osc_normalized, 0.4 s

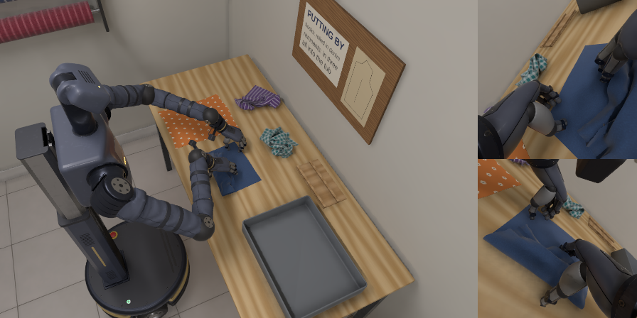R 497 2 19, 0 0 -100, 100 8 0, 96, tips 15 -12 123, 21 106 124, 4 106 126, -13 107 122, -28 105 102. L 607 116 15, 0 0 -100, -88 48 0, 35, tips 15 -22 124, 21 -71 125, 4 -72 125, -12 -72 122, -28 -74 109. Base. Camera 181 -938 1414, 24 56 -79, 92 -38 1

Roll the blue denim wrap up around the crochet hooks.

[-0.047, -0.005, -0.009, 0.001, -0.001, -0.014, -1.00, 0.000, 0.000, 0.000, 0.000, 0.000, 0.000, 0.000, 0.000, 0.000, 0.000, 0.000, 0.000, 0.000, 0.000, 0.000, 0.000, 0.000, 0.000, 0.000, 0.000, 0.000, 0.28, 0.000, 0.000, 0.000, -0.006, -0.007, 0.000, -0.007, 0.001, 0.005, 0.000, 0.000, 0.000, 0.000, 0.000, 0.000, 0.000, 0.000, 0.000]
